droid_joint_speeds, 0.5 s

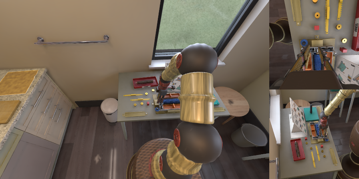R joints 21 12 39 98 -1 31 -98, 498 -179 113, 0 -1 -100, 98 -21 0, 34. Torso joints 267. Base. Camera 48 169 951, 58 -16 -80, -27 -96 0

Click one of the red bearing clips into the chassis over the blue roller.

[-0.33, 0.14, 0.04, -0.09, 0.00, -0.09, 0.34, 0.75, 0.000, 0.000, 0.000, 0.000]
